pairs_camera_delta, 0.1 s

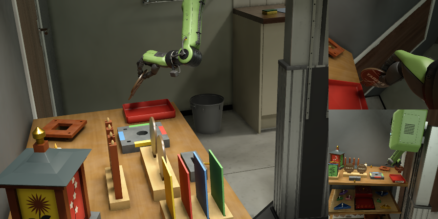R -81 -133 1592, -42 56 71, -78 -63 3, 1, tips 15 38 124, 24 53 126, 7 54 125, -10 42 56. Camera 603, -6 -93 -36

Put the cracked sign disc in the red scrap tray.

position x=+0 y=+3 z=+1 rotation rx=-0.2 ry=+0.4 rz=-0.2 grip=-1 thumb thumb_x=+3 thumb_y=+17 thumb_z=-7 index index_x=-2 index_y=-10 index_z=-4 middle middle_x=-1 middle_y=-6 middle_z=-3 ring ring_x=+0 ring_y=+0 ring_z=+0
